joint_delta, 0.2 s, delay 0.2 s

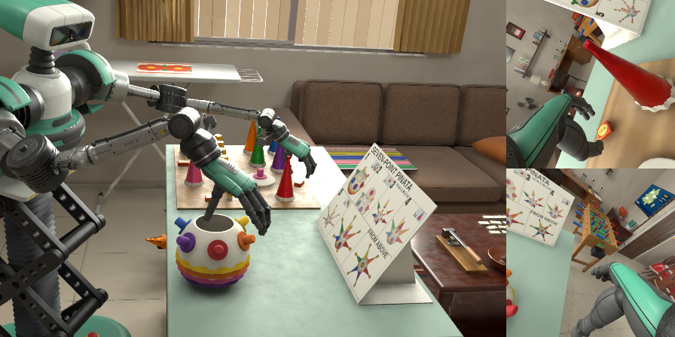R joints 90 37 -50 56 58 -77 8, 704 -332 273, 1 0 -100, 100 3 1, 96, tips 15 -12 123, 21 106 124, 4 106 125, -13 107 122, -28 104 102. L joints 70 49 -58 50 63 -42 -16, 691 497 60, 13 29 -95, -98 17 -8, 47, tips 16 -15 124, 23 -78 126, 7 -77 126, -10 -40 66, -22 -39 60. Torso joints 239. Base. Camera 977 -1318 801, -22 90 -37, 96 27 7

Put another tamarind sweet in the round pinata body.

R500501500501500500500500t500500500i500500500m500500500r500500500l500500500 L480466509434523542447487t499495500i500508500m500509500r500500500l500500500 B500500500
